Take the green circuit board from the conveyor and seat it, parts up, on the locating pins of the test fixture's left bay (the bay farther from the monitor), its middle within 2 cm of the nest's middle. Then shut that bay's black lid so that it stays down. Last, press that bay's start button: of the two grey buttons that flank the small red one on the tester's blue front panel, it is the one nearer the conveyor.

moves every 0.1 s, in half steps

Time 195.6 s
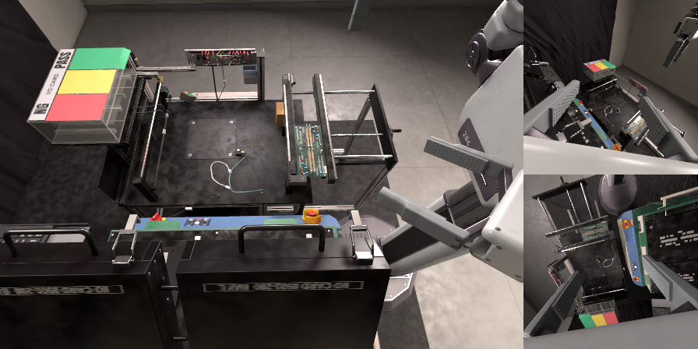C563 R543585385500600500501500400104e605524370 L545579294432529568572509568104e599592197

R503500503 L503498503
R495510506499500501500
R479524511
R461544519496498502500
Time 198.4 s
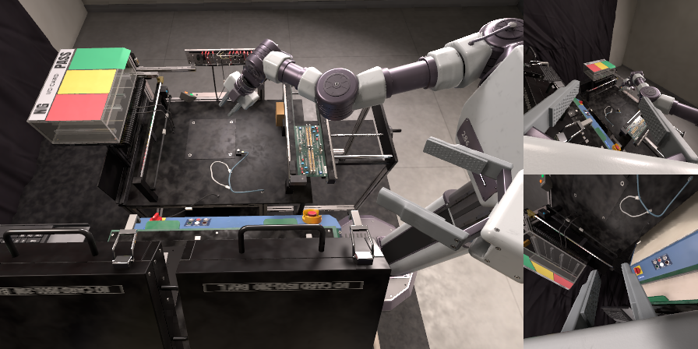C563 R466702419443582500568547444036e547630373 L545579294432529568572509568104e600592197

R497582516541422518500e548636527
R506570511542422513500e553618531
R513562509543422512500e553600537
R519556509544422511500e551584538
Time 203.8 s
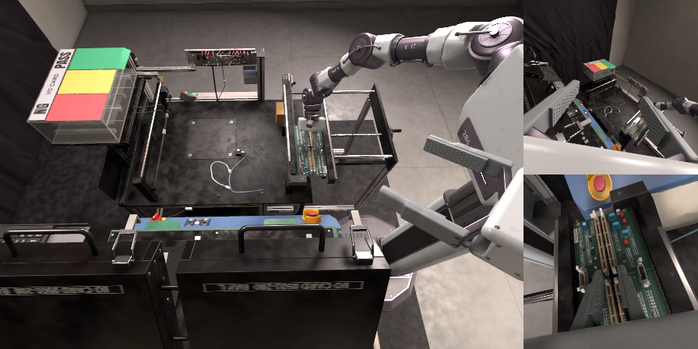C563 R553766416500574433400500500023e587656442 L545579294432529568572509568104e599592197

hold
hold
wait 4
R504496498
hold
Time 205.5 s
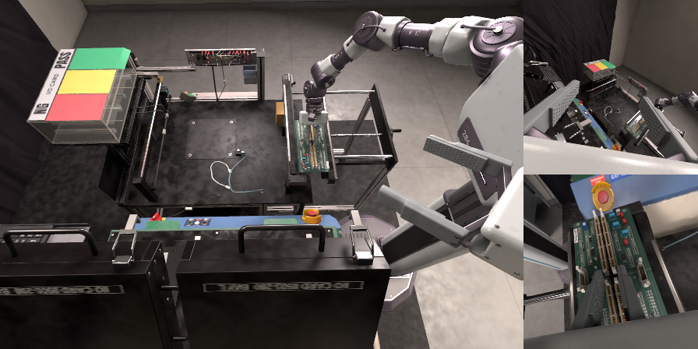C563 R553754416500575433400500500022e589644452 L545579294432529568572509568104e599592197

R501454499e501462520
R501474499
hold
hold
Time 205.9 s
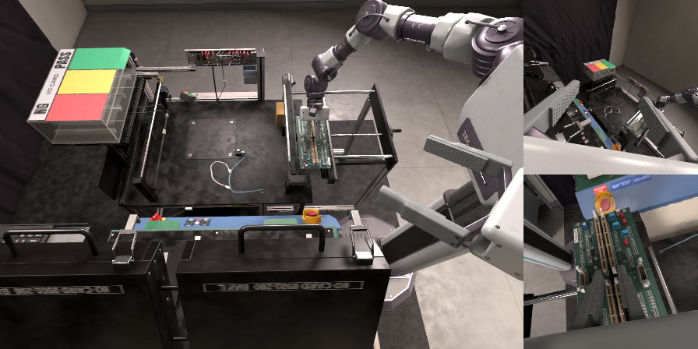C563 R553748416500574433400500500022e590638455 L545579294432529568572509568104e599593197

hold
R496484483499500501500
R490470464497500500500
R482452443497500500500
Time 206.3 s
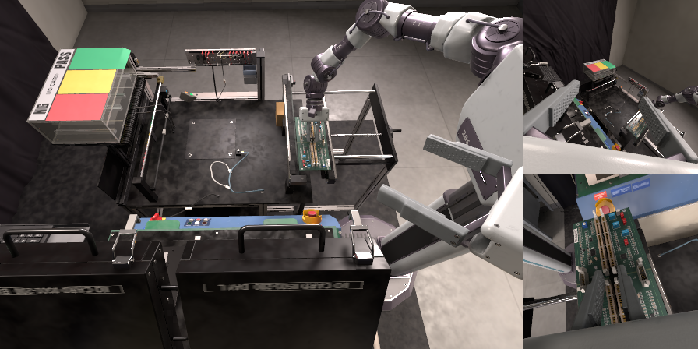C563 R551745412500574432400500500022e589637455 L545579295432529568572509568104e599592197

R477442428494500500500
R472432418494500500500
R470430414493500499500
R469428412494500500500
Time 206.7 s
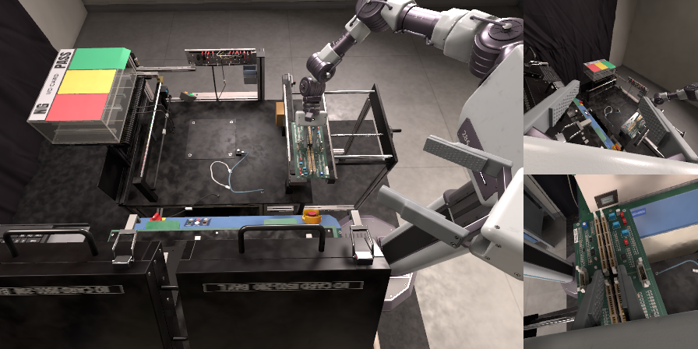C563 R545732395500571430400500500022e587631456 L545579294432529568572509568104e599592197

R470432411494498500500
R471436409494498500500
R471440407493500499500
R470444405494500500500
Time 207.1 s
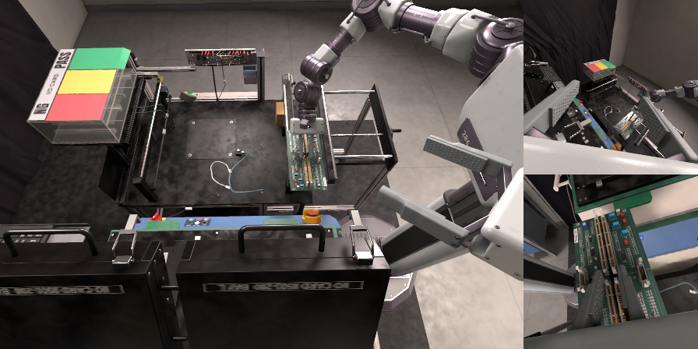C563 R538719377501569427400501500022e582628454 L545579294432529568572509568104e599592197

R470448402494500500500
R468452398494500500500
R469458400494500500500e450498454
R469462397
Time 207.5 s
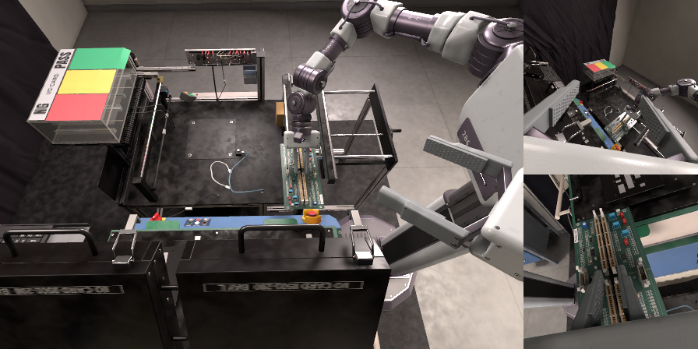C563 R531710356501566425400500499022e573628446 L545579294432529568572509568104e599592197

R469466397496500502500
R469472394
R471478395496500502500
R469480394
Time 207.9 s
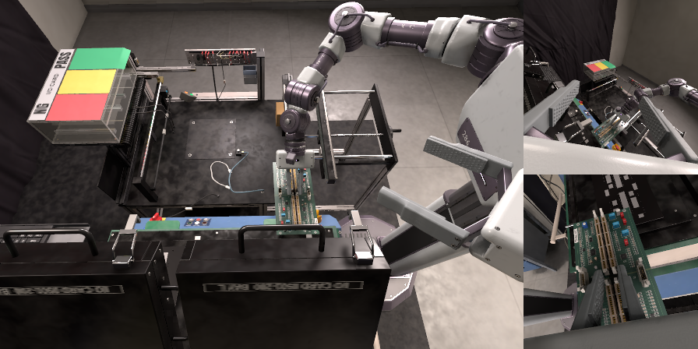C563 R524705334501564424400500499022e562629434 L545579294432529568572509568104e599592197

R472484397497502500500
R471484395497502500500
R471484392497500500500
R471484395496500502500
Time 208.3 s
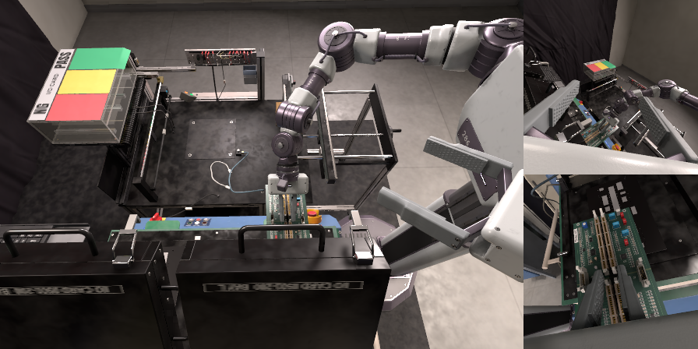C563 R517703312501563422400500499022e553631417 L545579294432529568572509568104e599592197

R471484395
R472486397497500500500
R472486394497500500500
R475496394
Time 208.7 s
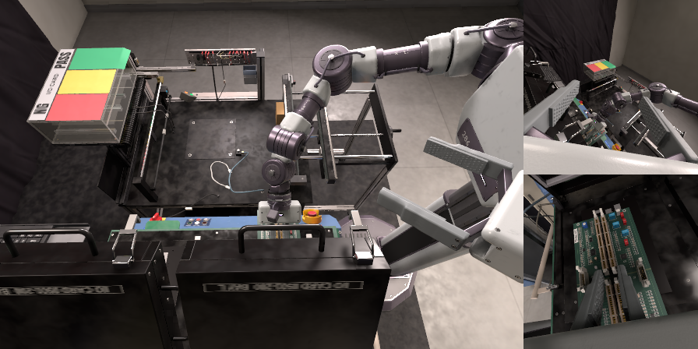C563 R511701289501561421400501499022e548632396 L545579294432529568572509568104e599592197

R478506396499502501500
R484516405499502501500
R487522419
R494522444
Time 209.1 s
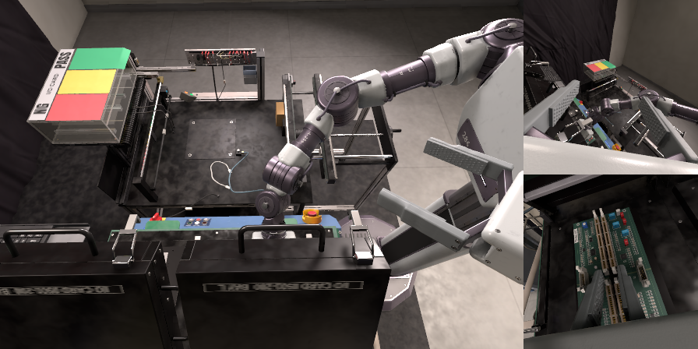C563 R507704270501561421400501499022e548635372 L545579293432529568572509568104e599592197

R498516466
R501508487
R503502497
hold
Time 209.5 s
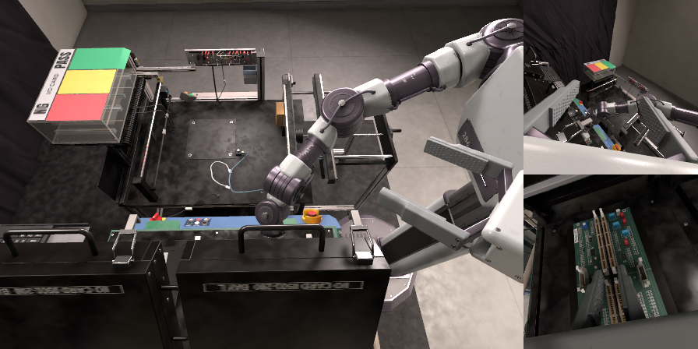C563 R507707266500561421400500500022e550636364 L545579294432529568572509568104e599592198

hold
hold
hold
hold
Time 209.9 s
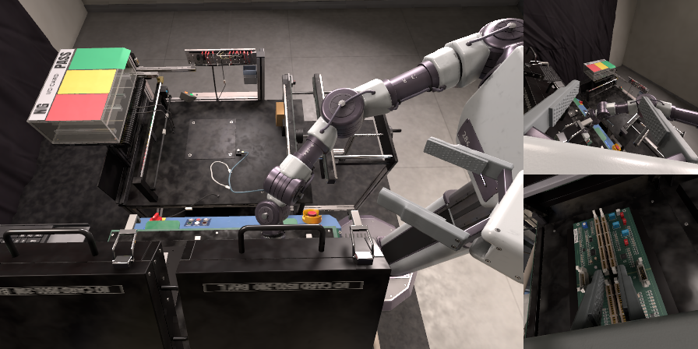C563 R507707266500561421400500500022e550636364 L545579294432529568572509568104e599592197

hold
R505496507
hold
R505496507
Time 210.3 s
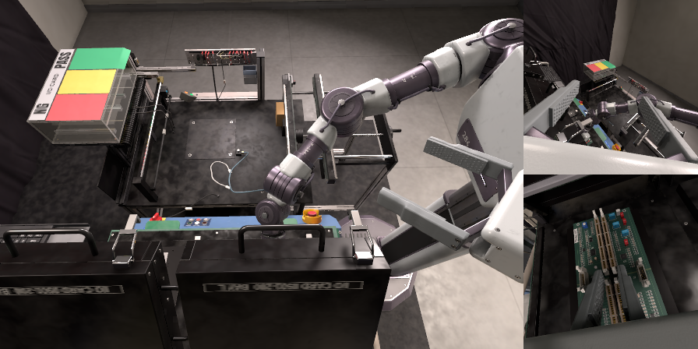C563 R507707267500561421400500500022e550636365 L545579294432529568572509568104e599592198

hold
hold
R503496503
hold
R506498503
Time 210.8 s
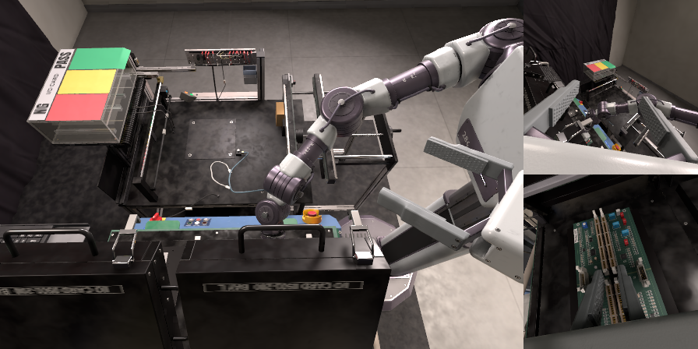C563 R507707267500561421400500500022e550636365 L545579294432529568572509568104e599592197

R506500503
R506500503
R506500503
R506502503
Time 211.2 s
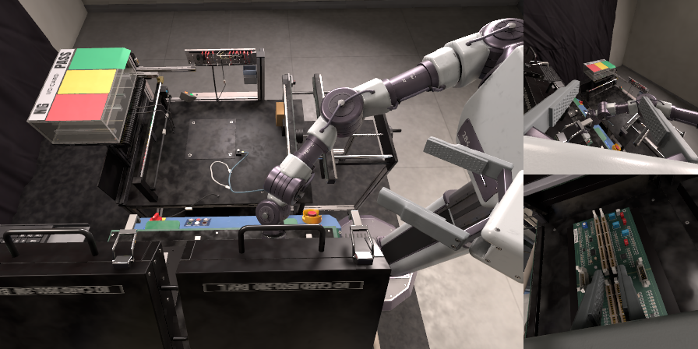C563 R507707267500561421400500500022e550637365 L545579294432529568572509568104e599592197

R504502501497500500500
R504504501
R504504501
R503506503
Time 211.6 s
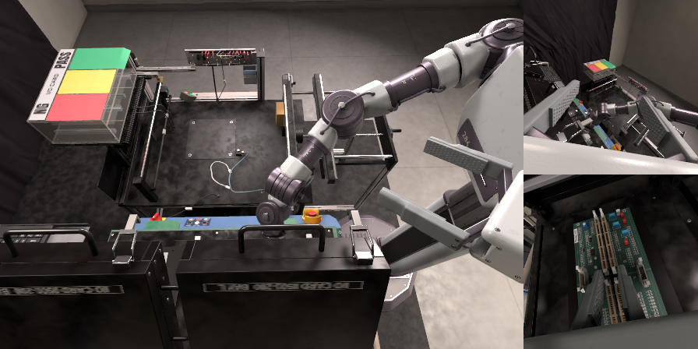C563 R507709266500560420400500500022e551638364 L545579294432529568572509568104e599592197

R504506501
R504506501
R504504501
hold
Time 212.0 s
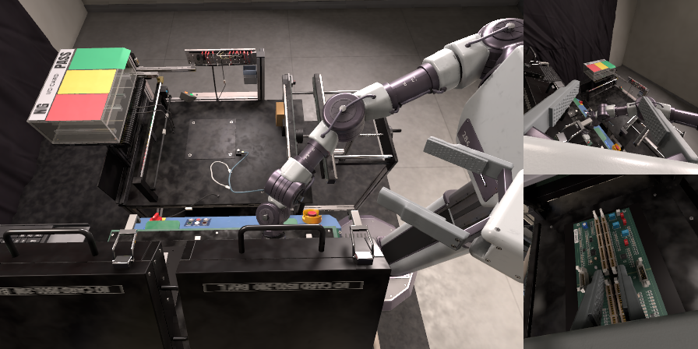C563 R507710266500560420400500500022e552639363 L545579294432529568572509568104e599592197

hold
hold
R503500503500500500514 L508504500497502494500
R503498503 L517508493495504488500
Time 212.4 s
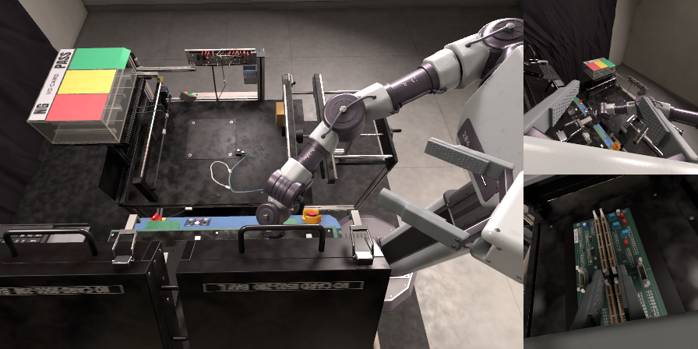C563 R507711266501560420400500500025e552639362 L546580293434532568573508567104e599592197

R503496503 L525510485493506481500
R504490504 L533508476493506478500
R505476512 L542494465499504486500
R504462522 L546476458507500495500
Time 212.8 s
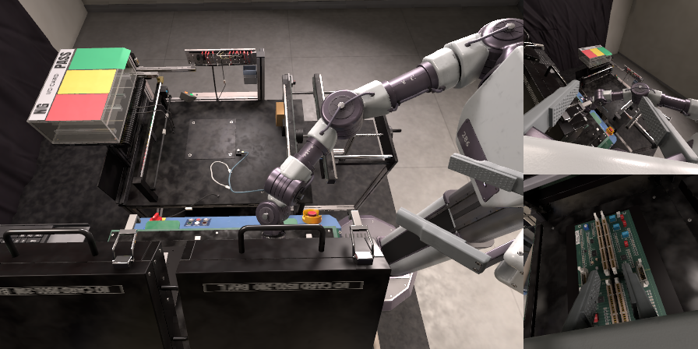C563 R507708267500560420400500500036e551638364 L552580287440540569576501565104e604592196

R503442535501506499500 L539462463513496506500
R504424547500512494500 L530454473516494515500
R503414559498522490500 L518456484518494519500
R503414565498530487500 L512460489517494520500
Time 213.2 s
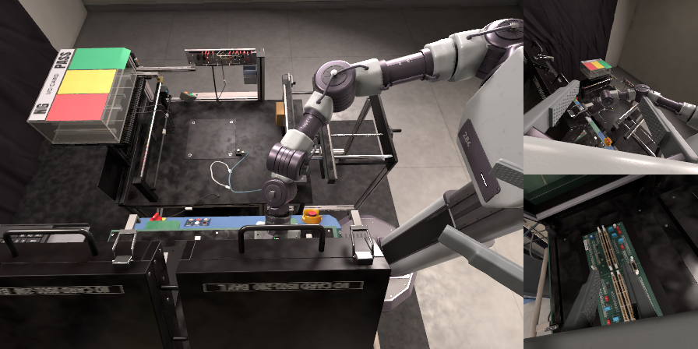C563 R508693277494560420401505511036e547632382 L557572280434526571573500568104e618597191

R503412568498534487500 L508468494512494516500
R503412568498534487500 L508476494509496511500
R505412566496534486500
R503412565498536485500
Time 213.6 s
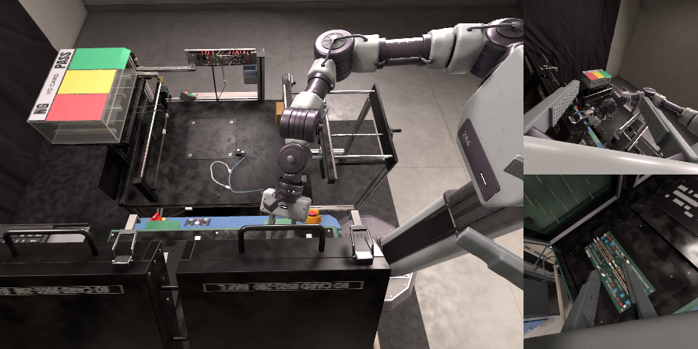C563 R508675290479560423408514535036e547626401 L558568279431517570571501570104e626599190

R504414561498536485500 L503498503
R503410556498536485500e504444544
R504412547499534486500e502436534
R505406539499534486500
